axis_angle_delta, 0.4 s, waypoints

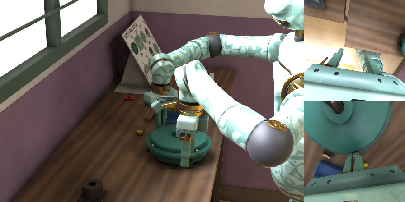R 538 -109 72, 0 -1 -100, 71 70 0, 8. L 383 328 191, 1 1 -100, -4 -100 -2, 66. Base. Camera 240 1477 801, 19 -91 -37, -98 -21 1

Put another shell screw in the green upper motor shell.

right position: -0.1 -0.1 -0.5; rotation: 0.38 -0.92 -0.10 0.1; gripper: 0.0
left position: 0.0 0.0 0.0
